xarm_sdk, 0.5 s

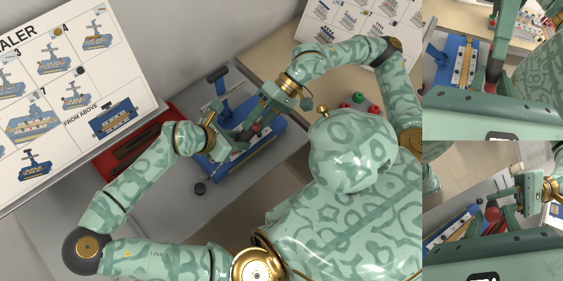R 367 19 253, -9 78 -62, 13 62 77, 44. L 363 57 227, -11 -77 -63, -99 2 15, 32. Base. Camera 1 392 1096, 41 -27 -87, -55 -83 1
right.set_servo_cartesian([366.8, 18.7, 253.2, 128.6, -9.1, 179.3])
right.set_gripper_position(337)
left.set_servo_cartesian([362.9, 56.5, 226.9, 166.7, -50.0, -81.2])
left.set_gripper_position(246)
base.move(0.0, 0.0, 0.0)

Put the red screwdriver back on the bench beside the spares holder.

right.set_servo_cartesian([383.2, -36.0, 263.0, 137.5, -14.0, 171.6])
left.set_servo_cartesian([363.9, 69.0, 221.8, 165.3, -48.4, -78.6])
left.set_gripper_position(3)
base.move(0.0, -0.1, 0.0)
